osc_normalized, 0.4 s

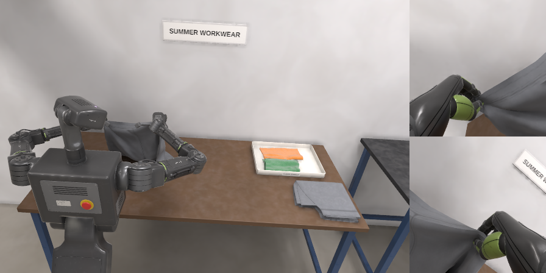R 682 -180 291, 57 6 -82, 82 8 57, 0, tips 15 46 120, 16 61 125, 3 58 124, -13 54 121, -28 56 109. L 692 134 275, 56 -3 -83, -83 2 -56, 0, tips 20 -50 120, 22 -60 127, 4 -50 123, -12 -50 121, -27 -52 110. Base. Camera -837 -458 1154, 85 0 -52, 3 -100 5

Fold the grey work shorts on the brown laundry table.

[-0.056, 0.000, 0.034, 0.000, -0.010, 0.000, 1.00, 0.000, 0.000, 0.000, 0.000, 0.000, 0.000, 0.000, 0.000, 0.000, 0.000, 0.000, 0.000, 0.000, 0.000, 0.000, -0.055, 0.000, 0.034, 0.000, -0.010, 0.000, 1.00, 0.000, 0.000, 0.000, 0.000, 0.000, 0.000, 0.000, 0.000, 0.000, 0.000, 0.000, 0.000, 0.000, 0.000, 0.000, -0.467, -0.001, 0.005]
